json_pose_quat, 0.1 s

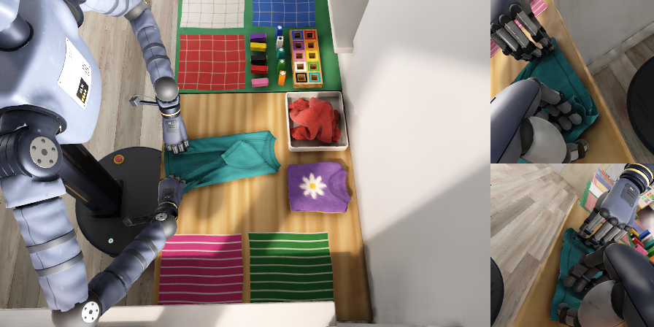R 267 -143 781, 0 26 -97, 0 97 26, 23, tips 15 29 124, 21 65 125, 4 67 125, -12 64 122, -27 66 109. L 271 33 780, 0 14 -99, -7 99 14, 20, tips 15 -30 124, 21 -64 126, 4 -65 125, -12 -65 121, -28 -67 110. Base. Camera 488 -535 1985, 2 37 -93, 100 -3 1
{"right": {"position": [0.267, -0.143, 0.781], "rotation": [0.000, 0.000, -0.992, -0.129], "gripper": 0.023, "thumb": [0.015, 0.029, 0.124], "index": [0.021, 0.065, 0.125], "middle": [0.004, 0.067, 0.125], "ring": [-0.012, 0.064, 0.122], "little": [-0.027, 0.066, 0.109]}, "left": {"position": [0.271, 0.033, 0.780], "rotation": [0.000, 0.034, -0.997, -0.069], "gripper": 0.020, "thumb": [0.015, -0.030, 0.124], "index": [0.021, -0.064, 0.126], "middle": [0.004, -0.065, 0.125], "ring": [-0.012, -0.065, 0.121], "little": [-0.028, -0.067, 0.110]}, "base": [0.000, 0.000, 0.000]}

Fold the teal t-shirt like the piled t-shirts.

{"right": {"position": [0.267, -0.148, 0.780], "gripper": 0.016, "thumb": [0.016, 0.033, 0.123], "index": [0.021, 0.063, 0.124], "middle": [0.004, 0.065, 0.125], "ring": [-0.012, 0.063, 0.122], "little": [-0.027, 0.065, 0.109]}, "left": {"rotation": [0.000, 0.035, -0.997, -0.070], "gripper": 0.021, "thumb": [0.015, -0.030, 0.125], "index": [0.021, -0.066, 0.126], "middle": [0.004, -0.065, 0.126], "ring": [-0.012, -0.066, 0.121], "little": [-0.028, -0.068, 0.110]}}
